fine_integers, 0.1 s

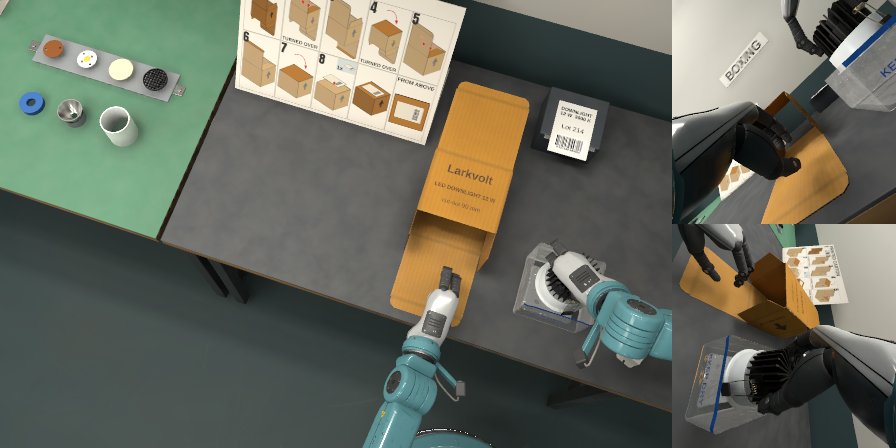R 422 -221 966, 13 -35 -93, 93 36 0, 73, tips 15 3 126, 21 90 126, 4 91 125. L 469 -24 871, 57 -34 -74, -64 38 -67, 26, tips 15 -26 124, 21 -67 125, 4 -67 125. Base. Camera 226 233 2102, 31 -6 -95, -21 -98 0
42221,-22116,96609,15883,23185,-3103,7288,1506,260,12580,2132,9010,12591,441,9087,12548,46903,-2359,87076,-13012,22989,-8798,2608,1511,-2634,12434,2106,-6749,12516,419,-6734,12515,0,0,0

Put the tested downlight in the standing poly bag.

42164,-22089,93212,15864,23196,-3090,5788,1589,2778,12521,2024,6925,12496,476,8388,12512,46907,-2359,87080,-13011,22987,-8799,2591,1524,-2675,12454,2103,-6801,12548,420,-6667,12541,-2,5,0
